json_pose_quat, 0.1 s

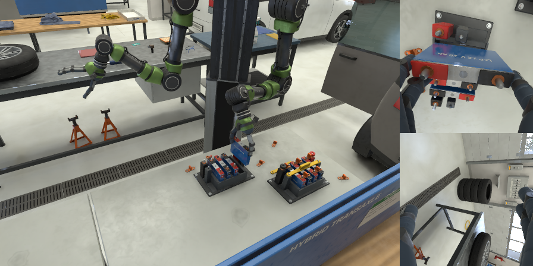R 338 -673 388, 44 -76 -47, 24 -41 88, 126, tips 0 -75 146, 12 74 147, -12 74 147. L 350 119 188, 1 0 -100, 70 71 0, 106, tips 0 63 147, 12 -69 146, -12 -51 150. Base. Camera 1259 94 911, -79 -15 -60, -20 98 3
{"right": {"position": [0.338, -0.673, 0.388], "rotation": [0.496, 0.829, 0.224, 0.131], "gripper": 0.126, "thumb": [0.000, -0.075, 0.146], "index": [0.012, 0.074, 0.147], "middle": [-0.012, 0.074, 0.147]}, "left": {"position": [0.350, 0.119, 0.188], "rotation": [0.004, 0.378, 0.926, 0.000], "gripper": 0.106, "thumb": [0.000, 0.063, 0.147], "index": [0.012, -0.069, 0.146], "middle": [-0.012, -0.051, 0.150]}, "base": [0.000, 0.000, 0.000]}

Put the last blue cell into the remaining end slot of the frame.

{"right": {"position": [0.337, -0.672, 0.388], "rotation": [0.497, 0.828, 0.223, 0.131]}, "left": {"position": [0.350, 0.104, 0.155], "rotation": [0.009, 0.394, 0.919, -0.003], "gripper": 0.091, "thumb": [0.000, 0.047, 0.149], "index": [0.012, -0.043, 0.150], "middle": [-0.012, -0.052, 0.150]}}
